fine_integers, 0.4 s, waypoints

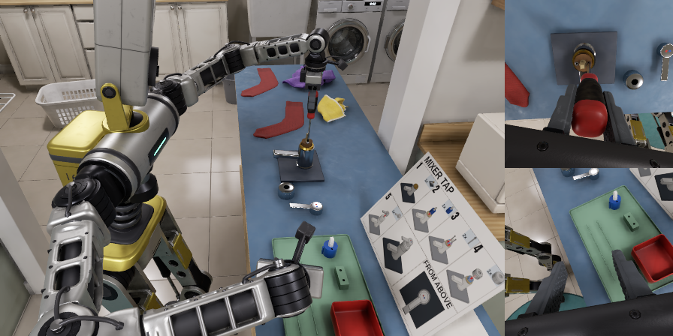R 448 -211 274, 0 71 -71, 100 0 1, 55. L 450 467 284, 1 0 -100, -4 -100 0, 29. Base. Camera 456 -671 882, -14 77 -62, 98 18 0
44765,-21100,27359,-17579,-17683,-7324,5485,44994,46659,28437,-31368,651,-199,2894,0,0,0

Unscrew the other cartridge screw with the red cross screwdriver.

44831,-21027,27387,-17687,-17651,-7251,5484,45036,46583,28120,-27948,-14173,-169,1893,-5,-2,0
